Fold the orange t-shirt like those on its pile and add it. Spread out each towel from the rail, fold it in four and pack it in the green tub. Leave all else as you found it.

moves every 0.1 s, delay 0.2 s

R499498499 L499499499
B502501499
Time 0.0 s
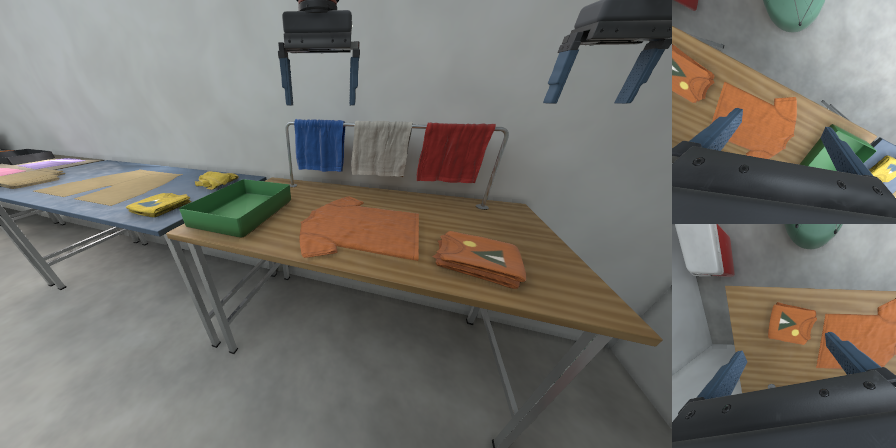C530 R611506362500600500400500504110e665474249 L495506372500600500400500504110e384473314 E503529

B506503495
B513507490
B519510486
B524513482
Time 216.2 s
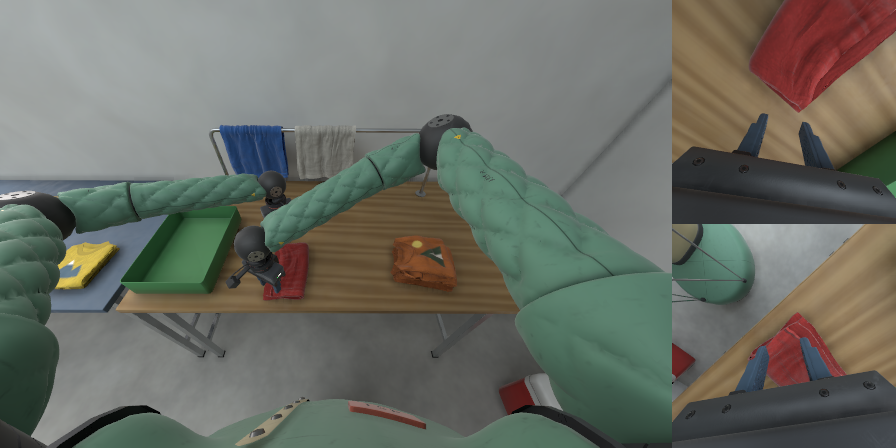C548 R453667333499600501412499548044e564562366 L451667392499600499415499448044e351583321 E500546

R506504500501517501500 L506504495499483501500
R506504500502517501500 L506503495499484501500e507505506
R506504500502517501500e505506500 L506503495499483501500
R506503500502517501500e505506500 L506503495499483501500
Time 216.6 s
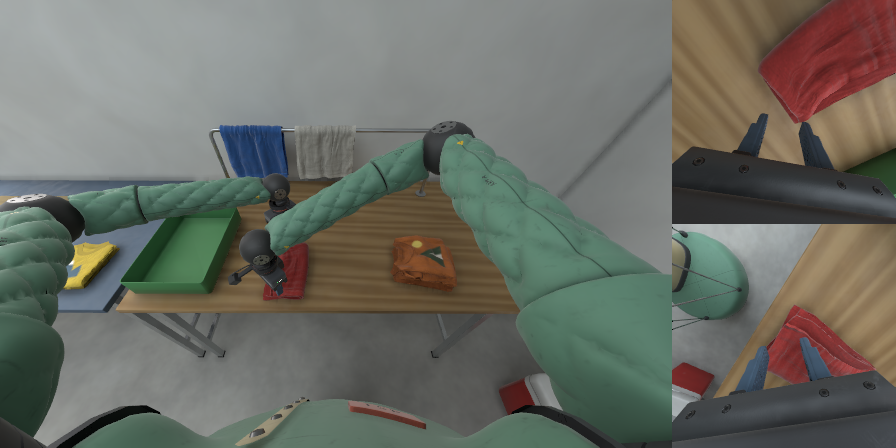C548 R455669333498600503427497569044e567565365 L454669390499600496431496428044e353585322 E500546

R505503500502517501500 L506503494498483501500
R506504500502517501500 L507504494498483501500
R506504500502517501500 L507504495498483501500
R506504500501517502500 L507504495498483501500
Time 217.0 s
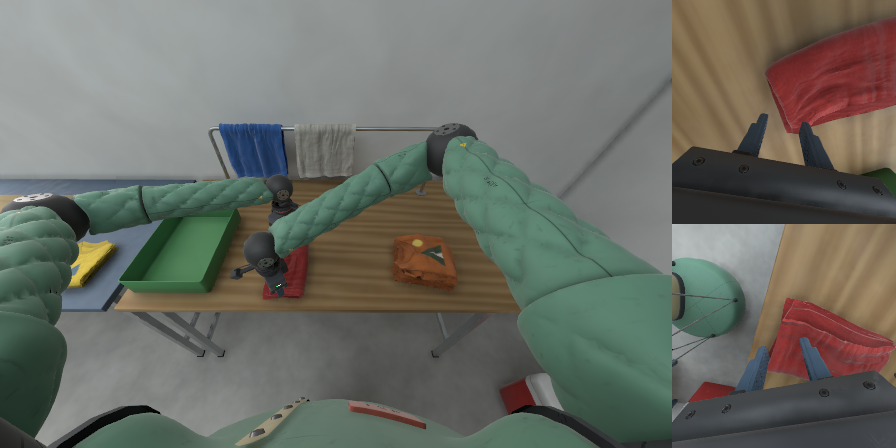C548 R457670334498600506448493585044e569566365 L456669388498600493452493412044e354586323 E500546

R506504500501517502500 L506504495499483501500
R507504501502517501500 L506504495499483502500
R506504500502516500500 L506503495498484501500
R505503500502514501500 L505503495499485501500
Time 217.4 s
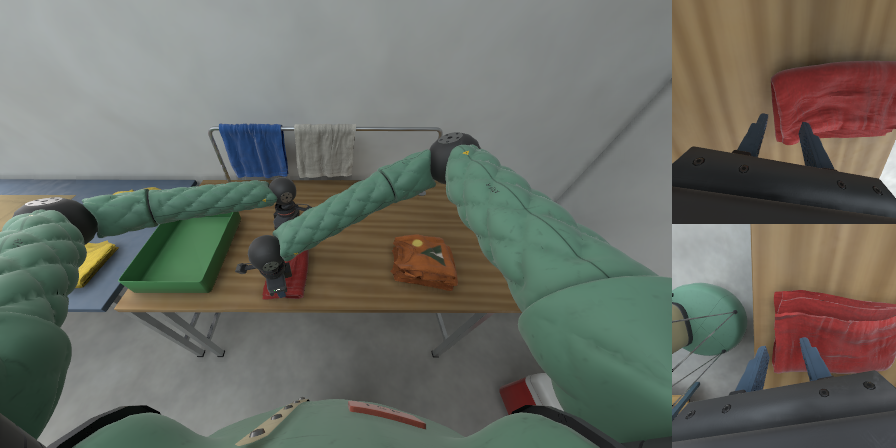C548 R459672335498600509472491596044e572571365 L458672386499600491477491403044e356589324 E500546

R504503499501513501500 L504503495499487501500
R504502499501510501500 L505501496499490501500
R503501500501507500500 L504500498500493500500
L502499498500497500500
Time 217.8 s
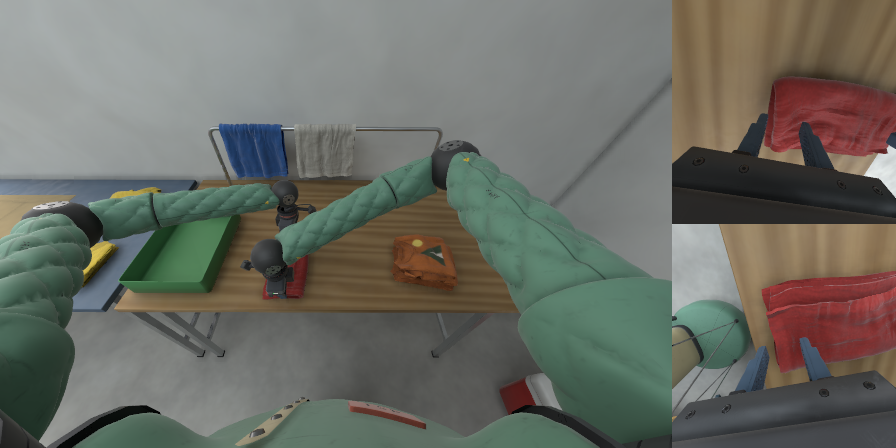C548 R461674335499599511493489599044e574576364 L460674385500599488498488401044e357592324 E500546

R501499499500501500500
L501499499
hold
R501499499
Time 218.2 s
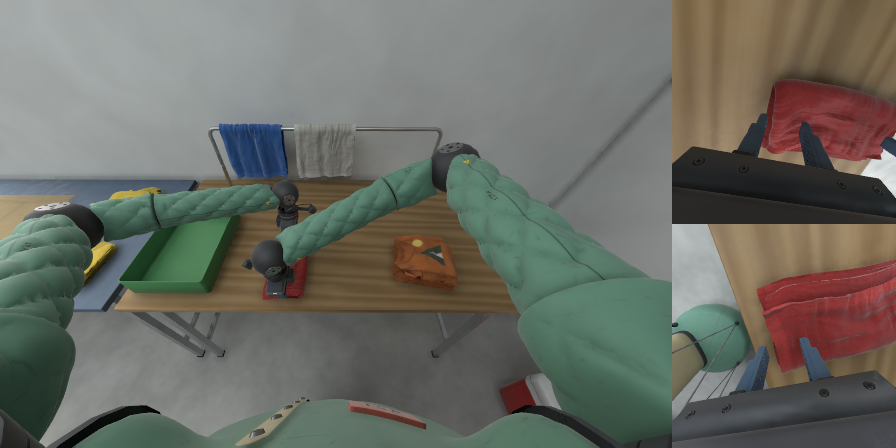C548 R461674335500599512498488599044e574577364 L461674384500599488502488401044e357593324 E500546

R501502499e500500500 L501501500
R501505499 L501505500
R500509500 L501509500
R501512500 L501512501
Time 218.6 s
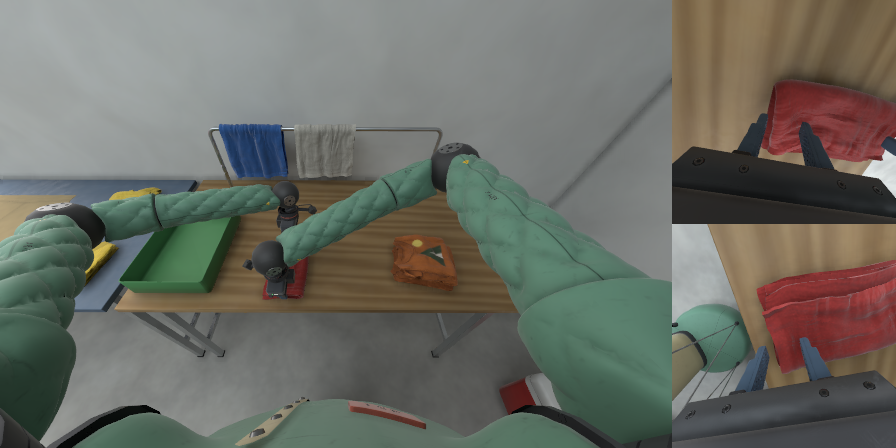C548 R461676335500599512498488599044e574577364 L461676385500599488502488401044e357593324 E500546

R501511501 L501511501
R501510500 L501509501
R501507499 L500506500
R501504499 L500504500
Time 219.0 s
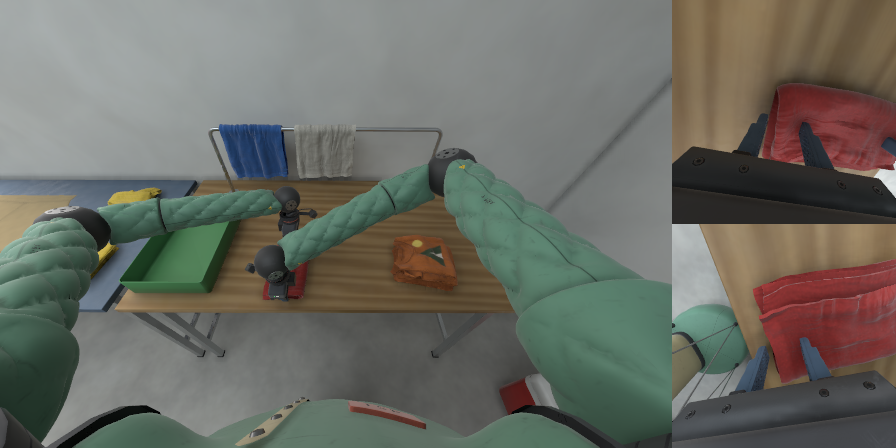C548 R461681336500599512498488599044e574580363 L461681385500599488502488401044e359595324 E500546

hold
hold
hold
R501500500 L501501499
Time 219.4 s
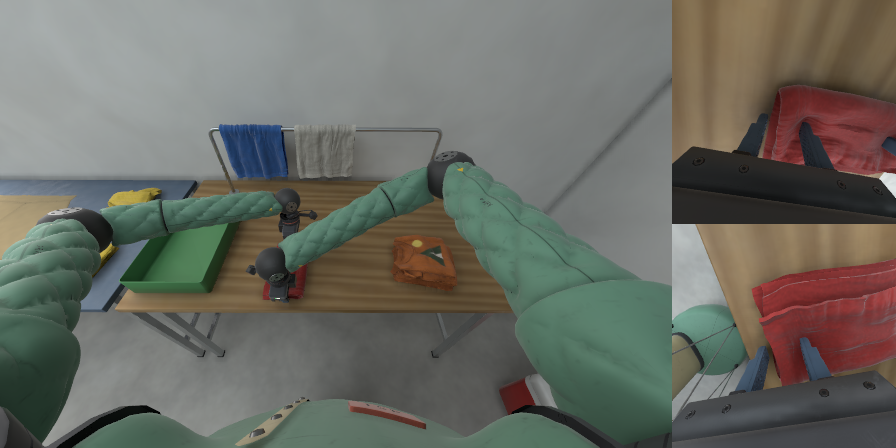C548 R461683336500599512497488599044e573582363 L461683386500599488502488401045e359597325 E500546

R501501500
R501502499 L500501499
L500502499
R500501499
R500502500 L500502499
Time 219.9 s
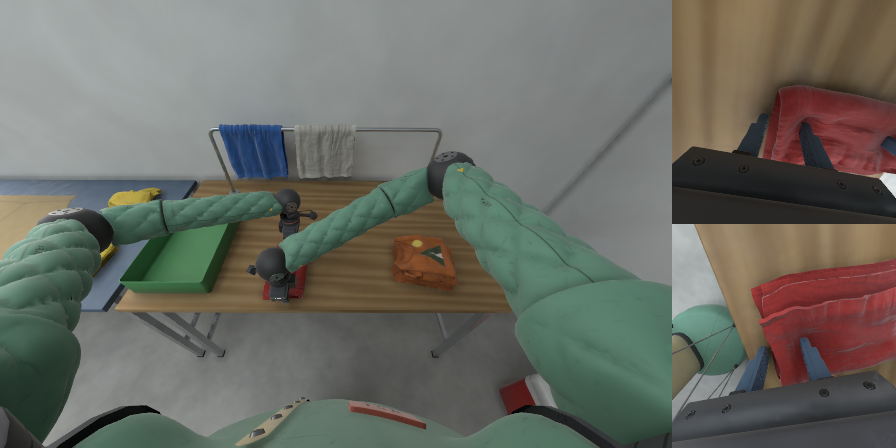C548 R461683336500599512497488599044e573582363 L461683386500599488502488401045e359597325 E500546

hold
L501502499
hold
R501502499 L500502499
hold
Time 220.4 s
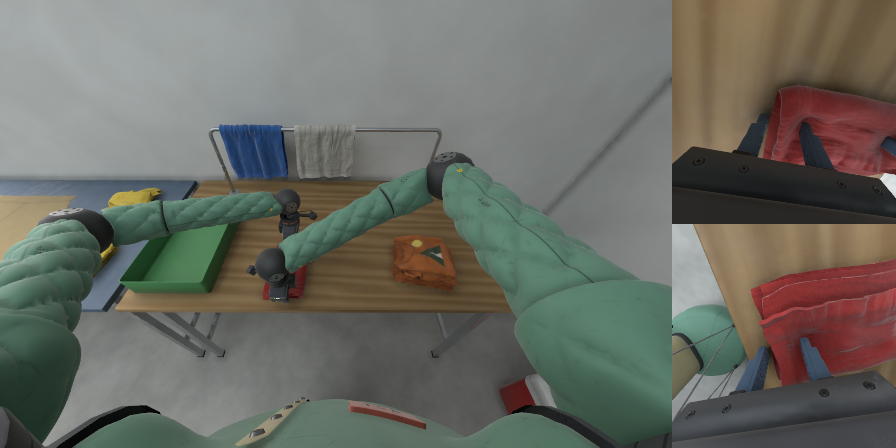C548 R461684336500599512498488599044e573582363 L461684386500599487502487401045e359597325 E500546

hold
R501501500500500500497 L500502499501500500497
R501501500500500500496 L500502498
hold
R501501501 L500502498501500501497
R501502500499500500497
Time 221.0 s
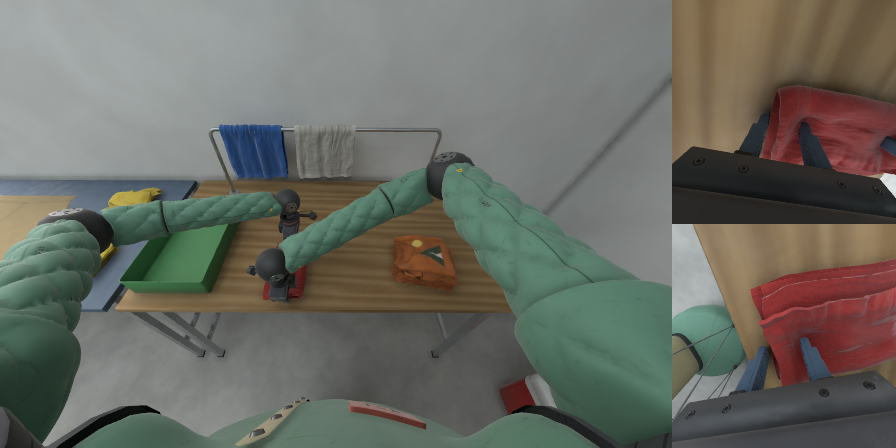C548 R461684337500599513498487599041e573582363 L461683386501599487502487401042e359597325 E500546

R501502501 L501503498501500500497
R501502500499500500497 L501503497
R501502500 L500502498501500500497
R501502500499500500497 L500502497
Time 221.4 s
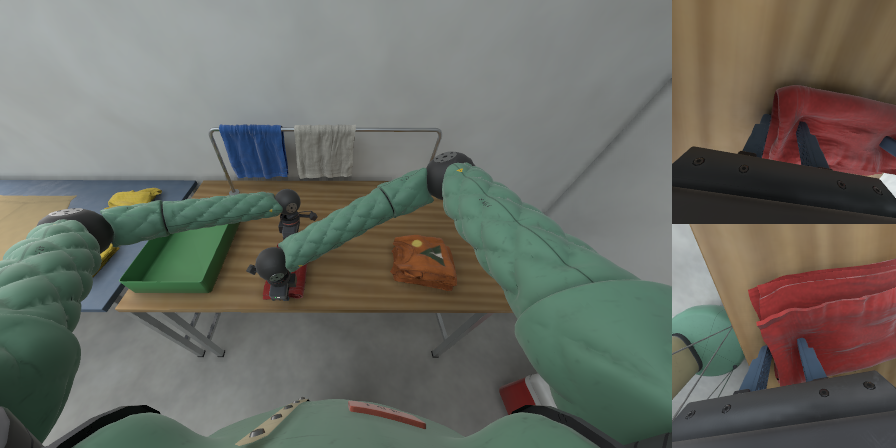C548 R461684337500599513498487599035e573582363 L461684385500599487502487401037e359597325 E500546

R501502501 L501503498501499500497
R501503500499500500497 L501503497
R501503500 L500502497501500500497
R501502500499500500497
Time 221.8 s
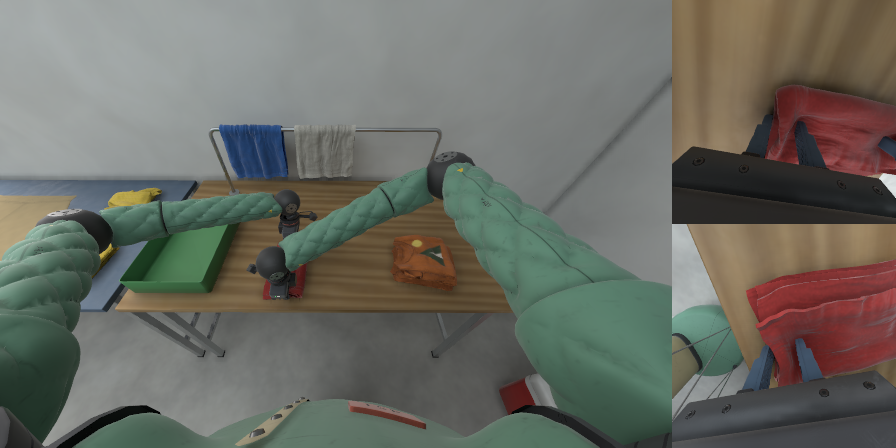C548 R461684338500599513498487599031e573582363 L461683385501599488503488401032e359597325 E500546

L501503498500500501497
R501503499499500500497
L501503498501500500497
R501502498500500500497
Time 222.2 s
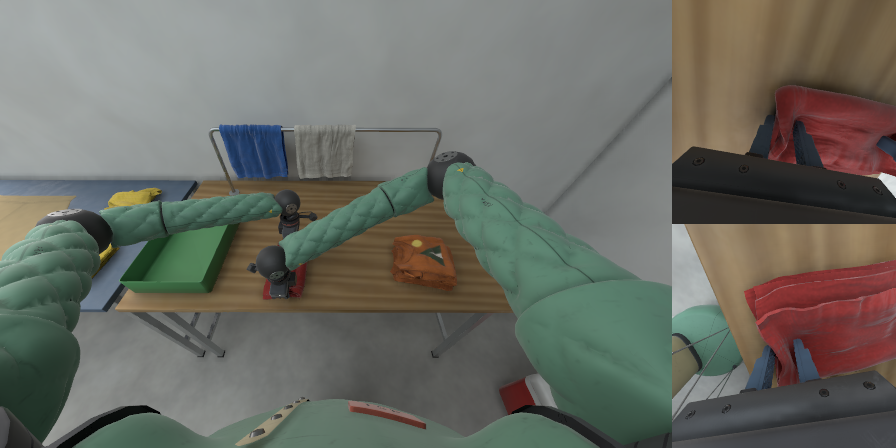C548 R461684339500599513498487599026e573582364 L461683385500599487503487401027e359597324 E500546

L500503499501500500497
R501503498499500500497
hold
hold
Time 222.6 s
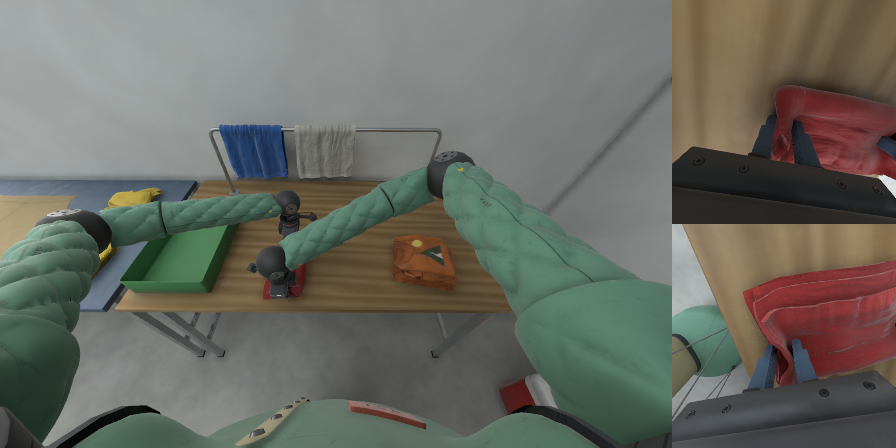C548 R461684339500599513498487599022e573582364 L461683384500599487502487401024e358597324 E500546

hold
R501503497499500500493 L500503499501500500493
R501502498 L500502499
R501503498498500500493 L500502498501500500493
R501503498
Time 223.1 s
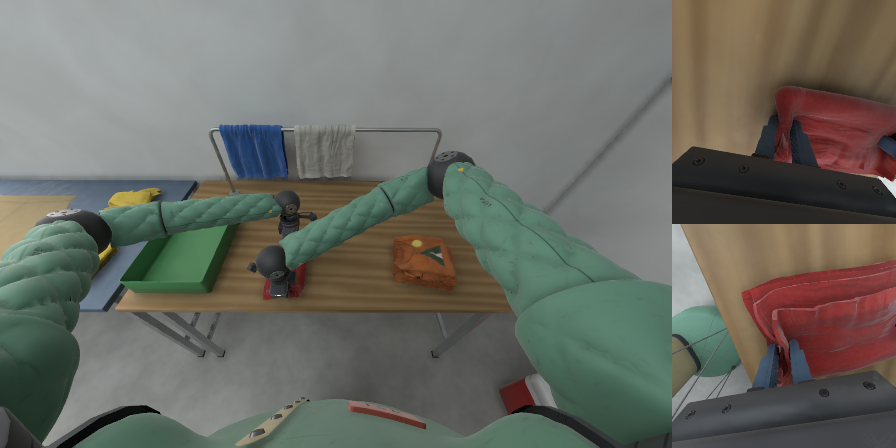C548 R461684339500599513498487599017e573582364 L461683384500599487502487401019e358597324 E500546

R501502498499500500495 L501502498501500501494
hold
R501502497
L500501499
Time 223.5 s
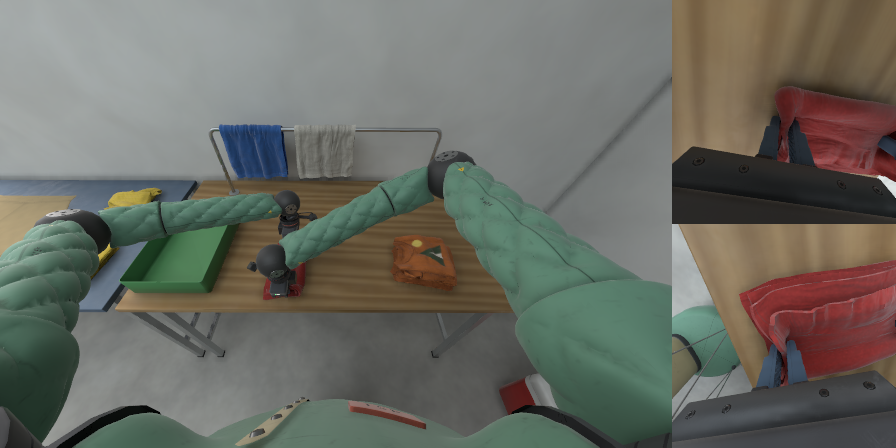C548 R461683339500599513498487599010e573582363 L461683384500599488502488401014e358597324 E500546

R501502497499500501497 L500501499500499500495
R501502497499500500497
R501502497499499500497 L501502499
R501502497499499500497 L501502499501500500500
R501502497499500500497
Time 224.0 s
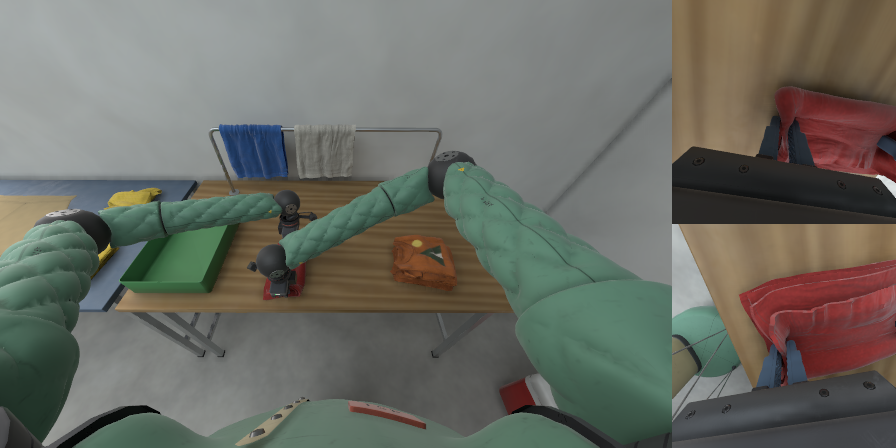C548 R461683339500599513498487599009e574582363 L461683384500599487503487401013e358597324 E500546

L500501499
R501499497 L500499499
R501496497 L501496499
R501493497499500500497 L501492499
R501490497 L501489499
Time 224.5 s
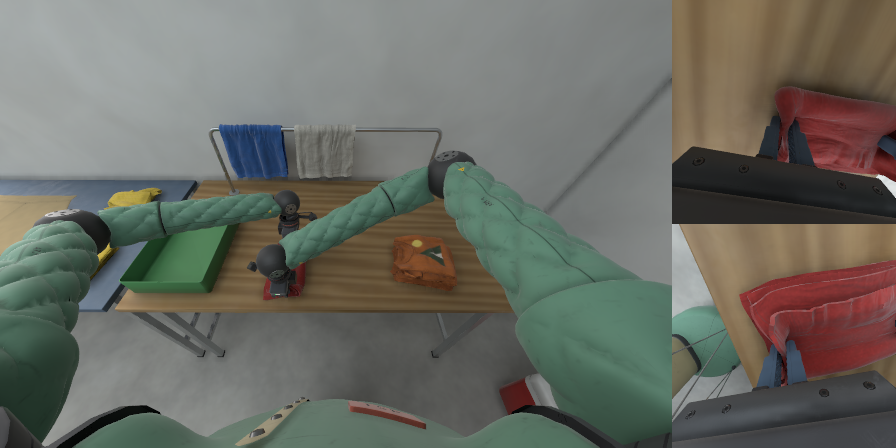C548 R461683339499599513498487599009e574581363 L461683383500599487502487401013e358597324 E500546

R501488497 L501488499
R501488498 L501487499
R501489498 L502487500
R501490498 L502489500
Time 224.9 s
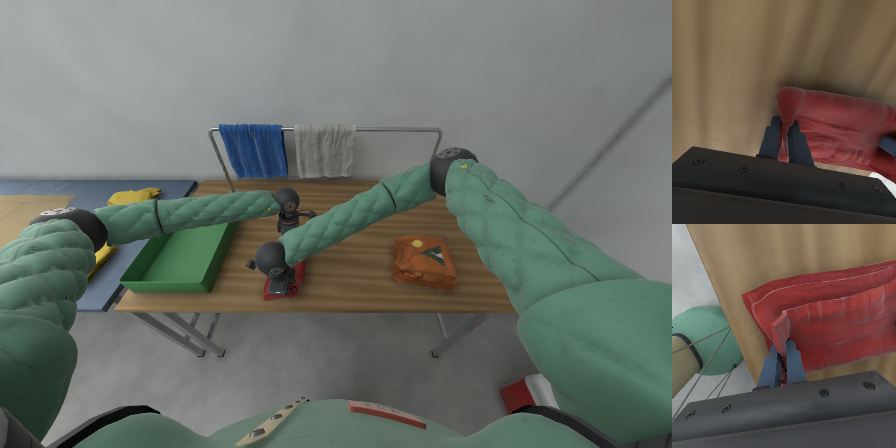C548 R461679339500599513498487599009e575579363 L461679383500599488502488401013e357595323 E500546

R500492498 L501492500
R500495499 L501494500
hold
R501498498
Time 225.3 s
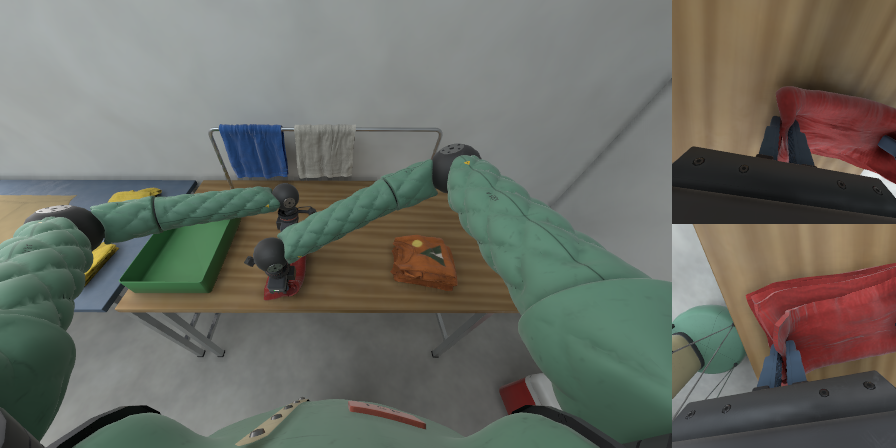C548 R461676339500599513498487599009e575577364 L461676383500599488502488401013e357594323 E500546

hold
hold
R499492499 L499492500
R497486500 L497485500
R495480500 L496479500
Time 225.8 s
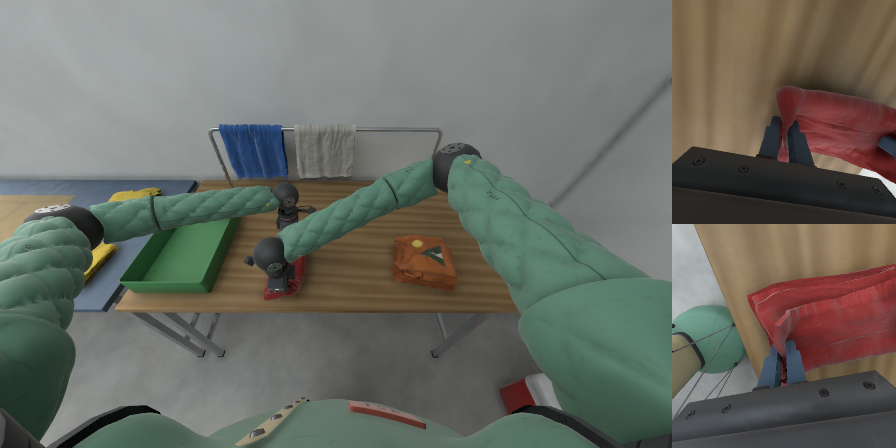C548 R461675339500599513498487599009e575577364 L461675383500599488502488401013e357594323 E500546

R494476500 L495475499
R494473500500500500497e496486502 L494472499
R494472500e496485502 L494472500
R495473500e498485502 L495472500
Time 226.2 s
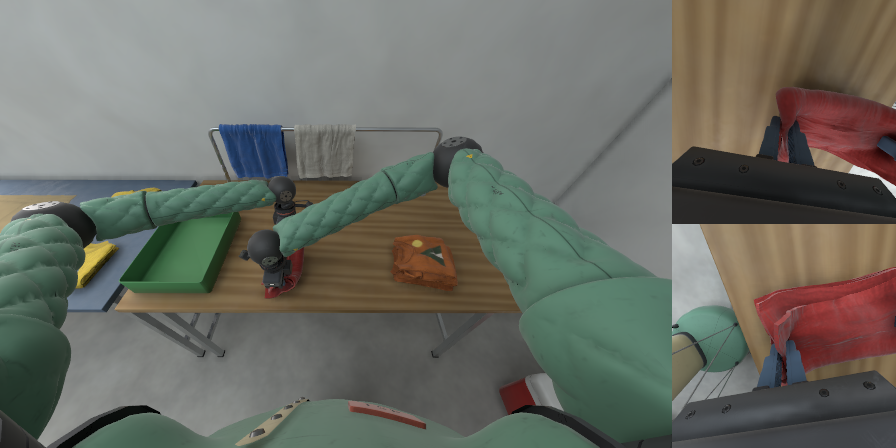C548 R459668339500599512498488599009e574573364 L459667383500599488502488401013e354590322 E500546

R495474500 L495473500
R495476499 L495475500
R496479499 L497478500
R497483499 L498483500
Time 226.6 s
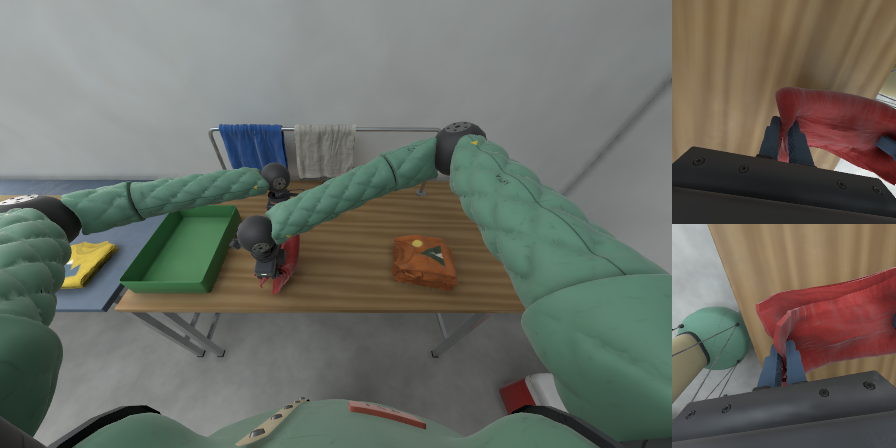C548 R457656340499599513498487599008e573565365 L456656383500599488502488401013e351585321 E500546

R498488499 L499488500
R500494499 L500494499
L500497499
hold
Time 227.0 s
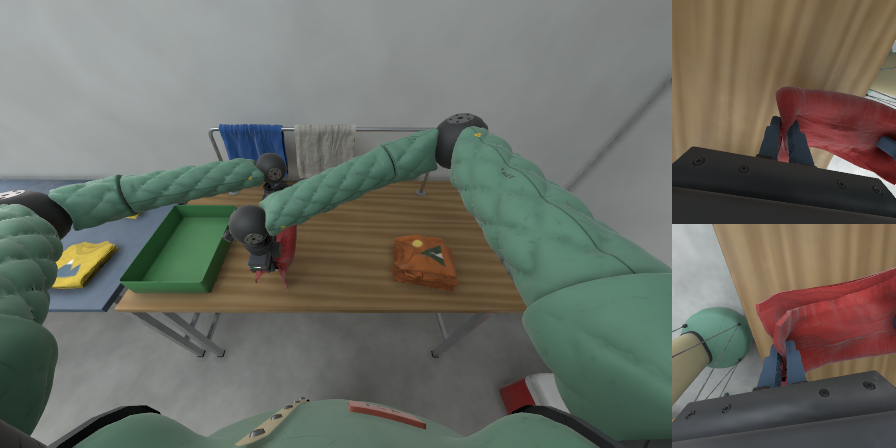C548 R455649340500599513498487599008e572561366 L454649383500599488502488401013e350582321 E500546

hold
hold
hold
hold
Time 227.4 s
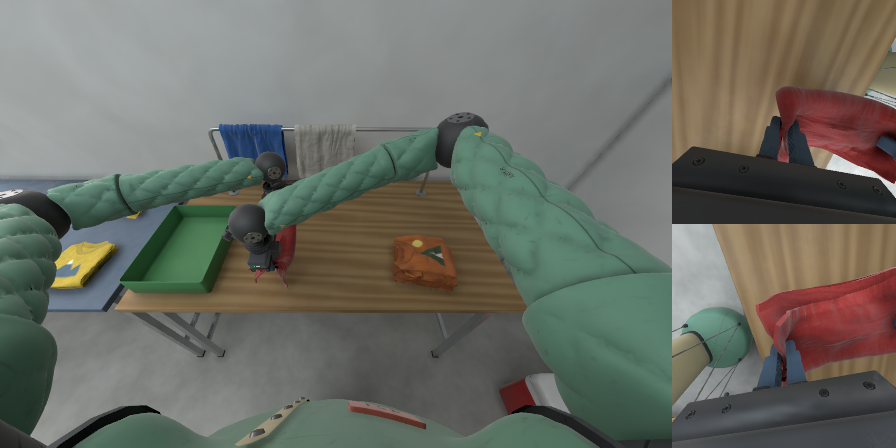C548 R455649340500599512498488599008e572561365 L454649383500599488502488401013e350582320 E500546

hold
hold
hold
hold
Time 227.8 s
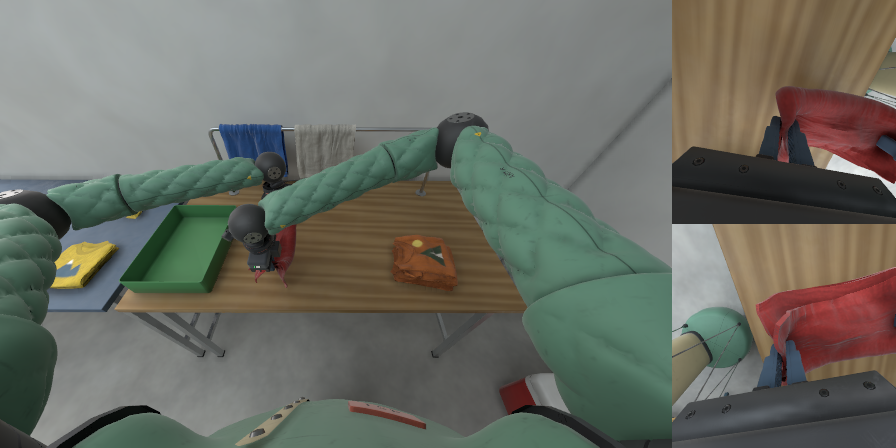C548 R455649340500599512498488599008e572561365 L454649383500599488502488401013e350582320 E500546

hold
hold
hold
hold
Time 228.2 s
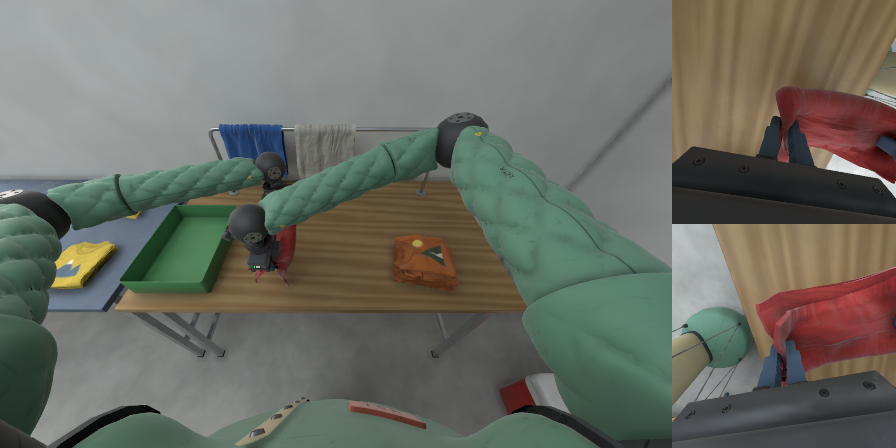C548 R455649340500599512498488599008e572561365 L454649383500599488503488401013e350582320 E500546

hold
hold
R500493500500498500500 L499493501500498500500
R499487501500496500500 L496487503500497500500
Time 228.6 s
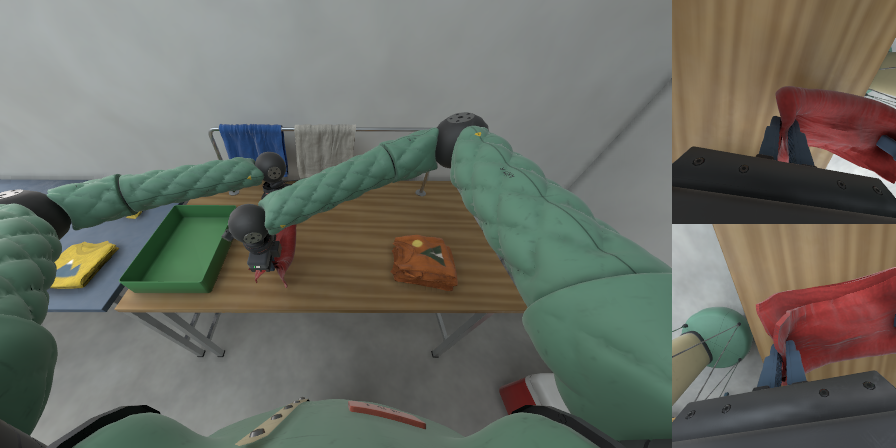C548 R455649340500599512498488599008e572561365 L454649383500599488502488401013e350582320 E500546

R499481503500495500500 L492481505500495500500
R499479505500494500500 L489478505501494500500e496490498
R499478507500493500500 L487477506501493500500
R499478508500492500500 L486477507500492500500
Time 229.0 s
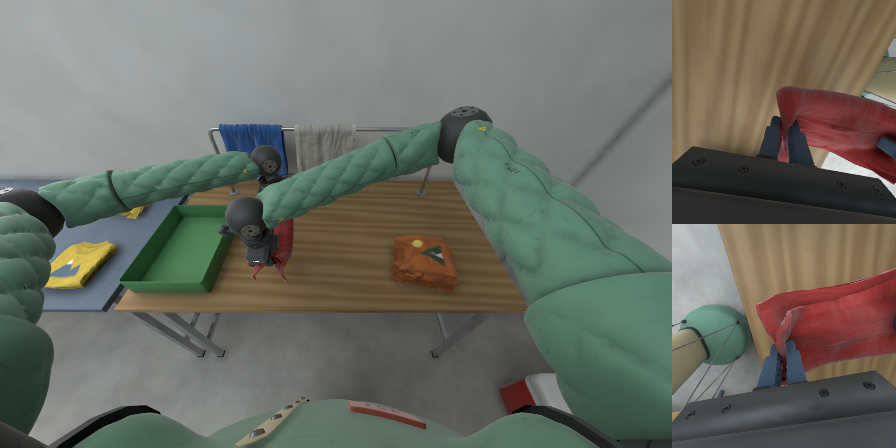C548 R454643341499599513492487599008e572558365 L451643385501599488508487401013e348580319 E500546

R500480509499491500500 L486480507500491501504
R501481510499489500500 L485481508500489501500
R502483511500487500500 L484482508500487500500
R501483512500487501500 L483483508500487500500
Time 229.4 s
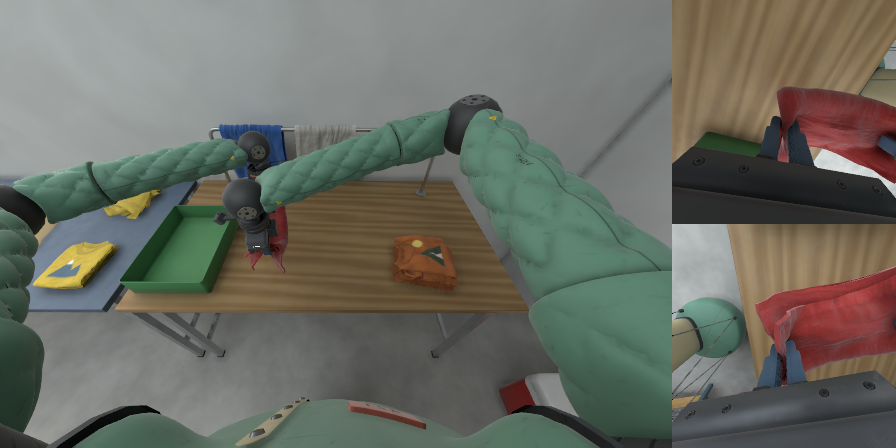C548 R453635346497599512480488597008e574552366 L445635388502599488520488403013e345575317 E500546

R500484512500488501500 L483484507500488500500
R501487510500489500500 L485487505500489500500
R501491508500491500500 L488490504500492500500
R501494505500494500500 L492493503500494500500
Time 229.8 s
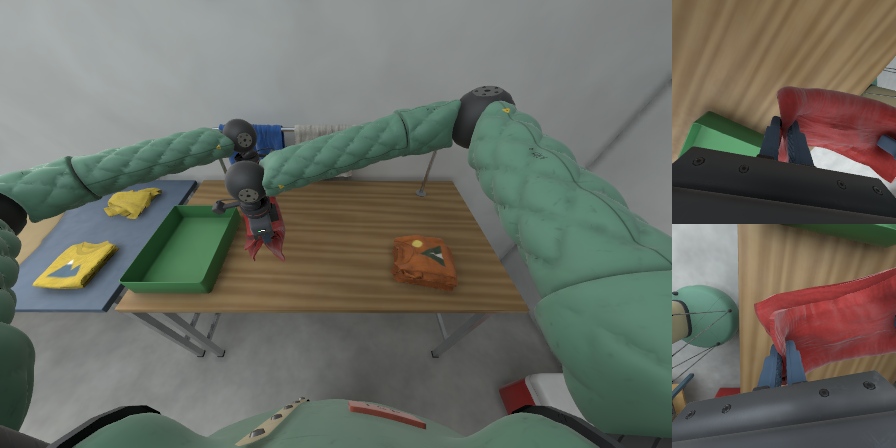C548 R453628351495599511463488592008e578549365 L437628392505599488538488408012e341572313 E500546

R502496502
L501497500
R501498499
L501498499
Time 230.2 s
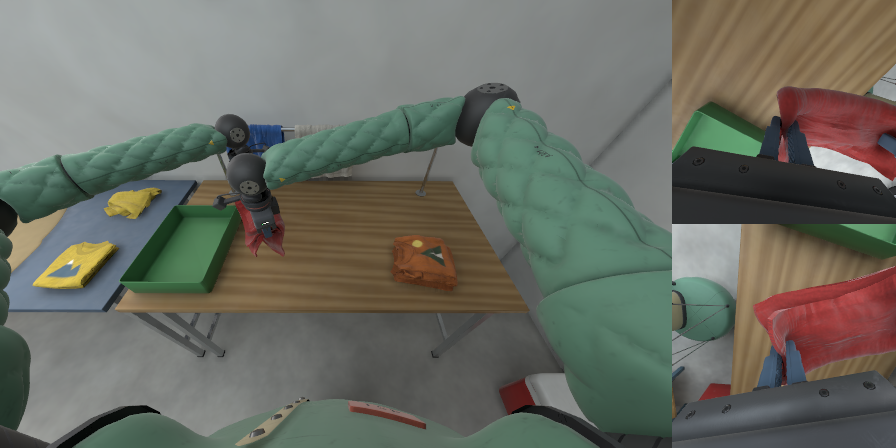C548 R453627354494599510456488589008e579547365 L434626393506599489544487411012e340571311 E500546

hold
hold
hold
hold
B499505500
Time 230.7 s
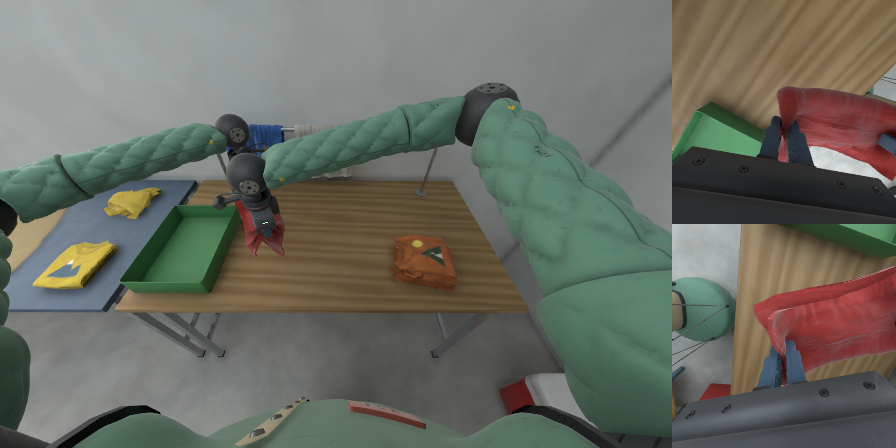C548 R453627354494599511456488589008e579547365 L434626393506599489544487411012e340571311 E500546

B497513500
B495522499
B493529500
B491535500
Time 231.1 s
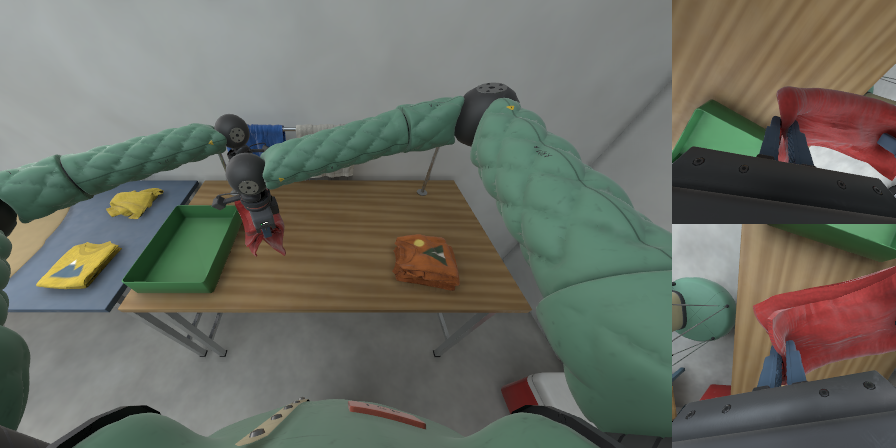C548 R452627354494599510457488589008e578547365 L433626393505599489544487411012e339571311 E500546

B490541500
B489545499
B489546500
B489545500
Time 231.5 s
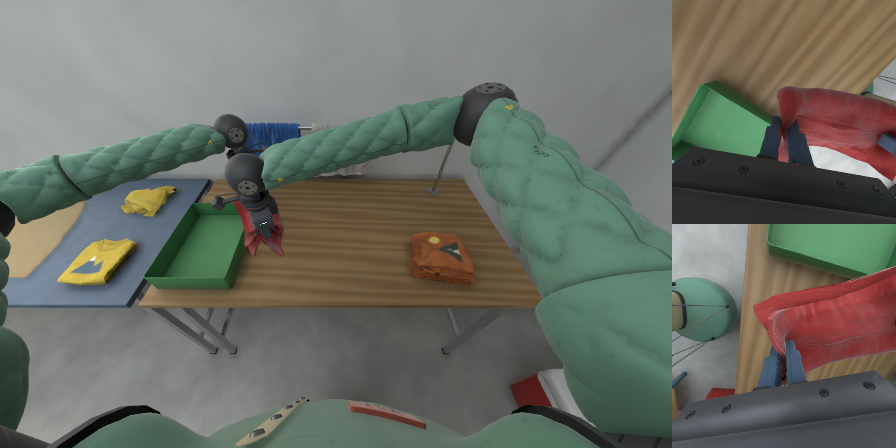C548 R453627354494599511456488589008e580547366 L433626393506599489544487411012e341571311 E500546

B490543500
B490539500
B491535500
B493528500
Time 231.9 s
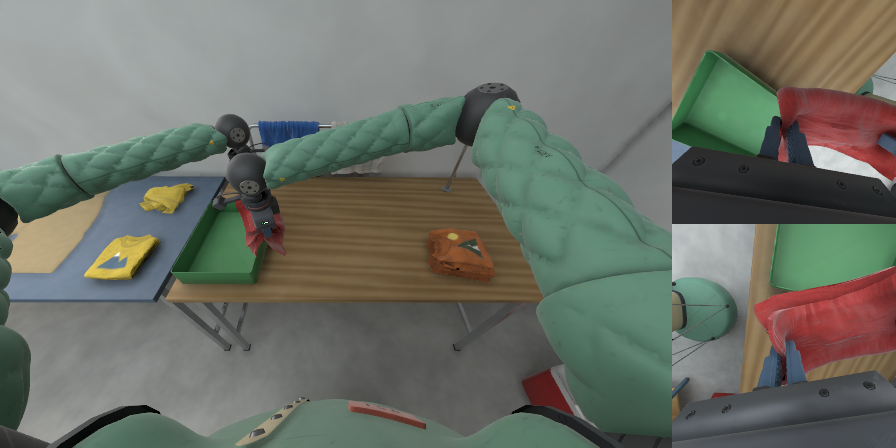C548 R454627354494599511456488589008e582547365 L434626393506599489544487411012e343571312 E500546

B495521500
B497512500
hold
hold
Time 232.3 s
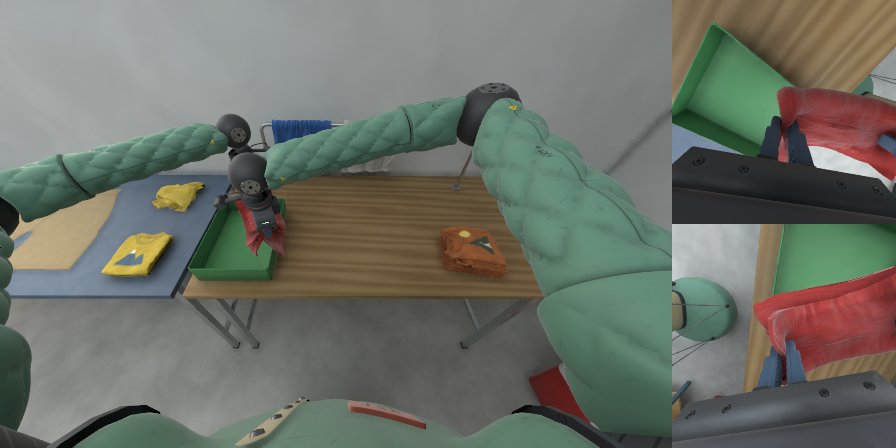C548 R454627354494599511456488589008e582547365 L435626393506599489544487411012e342571312 E500546

hold
hold
hold
hold
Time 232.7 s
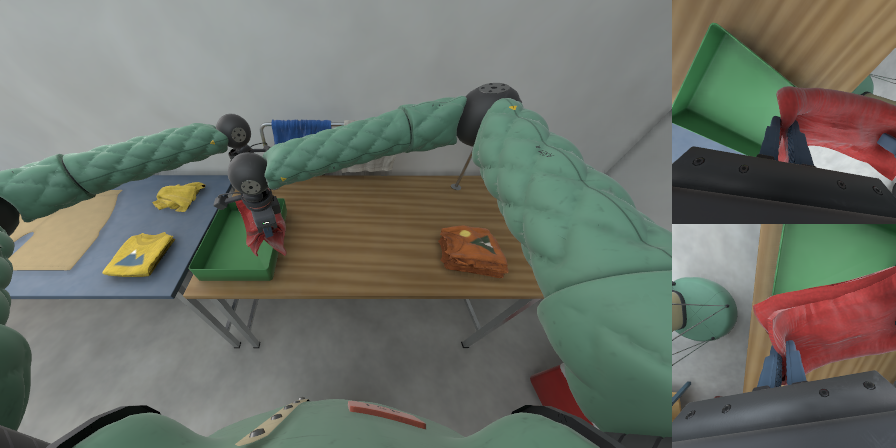C548 R454627354494599510457488589008e579547364 L434626393505599489544487411012e339571312 E500546

hold
hold
hold
R502498499500500500500 L501498499
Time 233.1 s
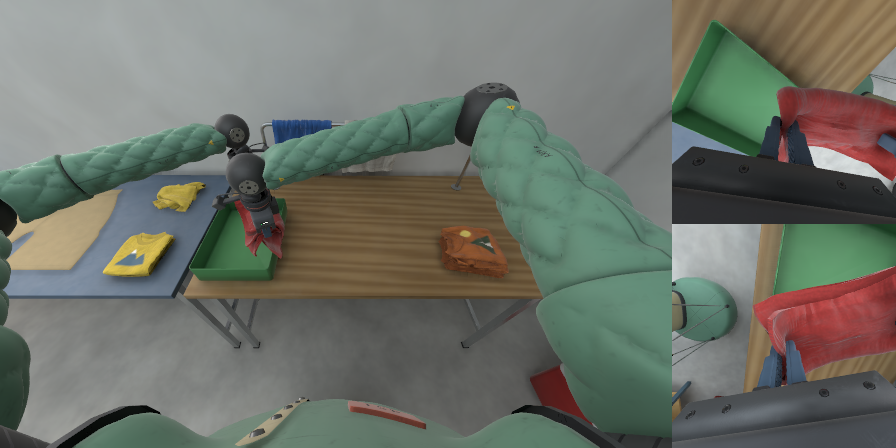C548 R453627354494599511456488589008e579547365 L434626393506599489544487411012e340571311 E500546

hold
hold
R500499498
hold
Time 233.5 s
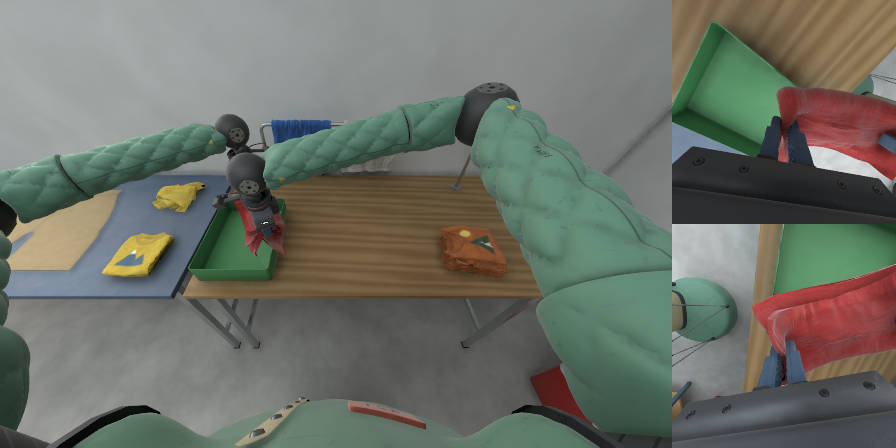C548 R453626354494599511457488589008e579547365 L433626393506599489544487411012e339571311 E500546

L502498499
hold
hold
hold
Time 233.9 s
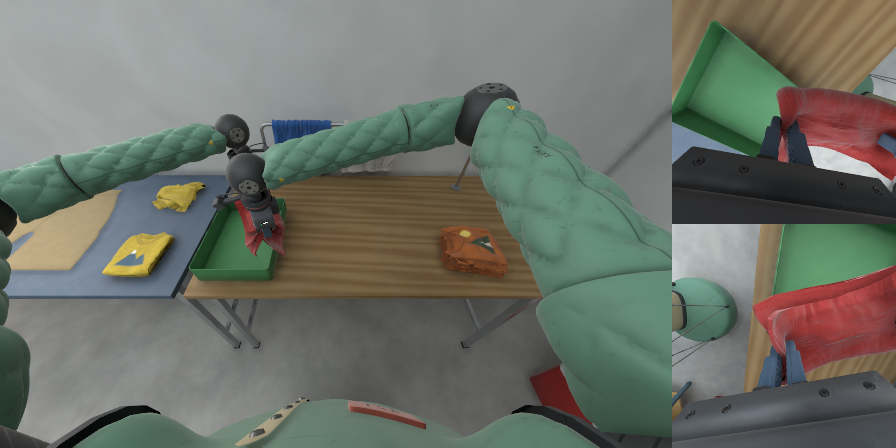C548 R453627354494599511457488589008e579547365 L434626393506599489544487411012e340571311 E500546

hold
hold
hold
hold
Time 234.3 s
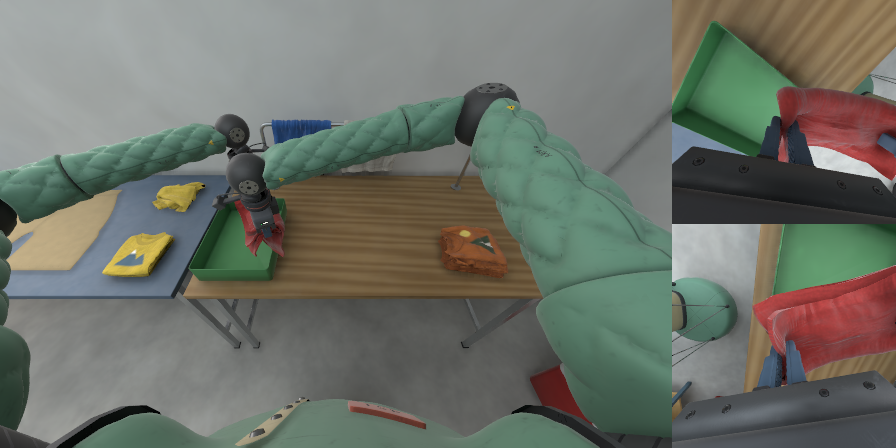C548 R453627354494599511457488589008e579547365 L434626393506599489544487411012e340571311 E500546

hold
hold
hold
R499498500500496500500 L494498498500496500500
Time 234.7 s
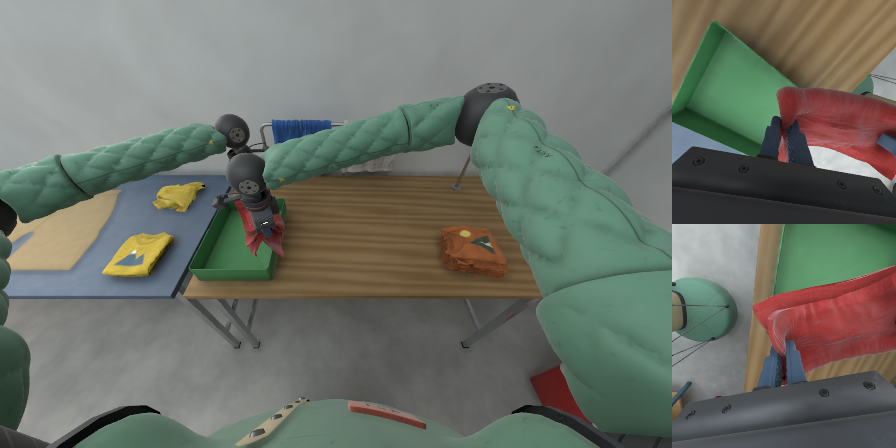C548 R453627354494599511457488589008e579547365 L434626393506599489544487411012e340571311 E500546

R497498502500491500500 L486499497500492500500
R495499505500487500500 L478499495500488500500
R494500506500485500500 L474499493500485500500
R493500507501484500500 L474500492500484500504
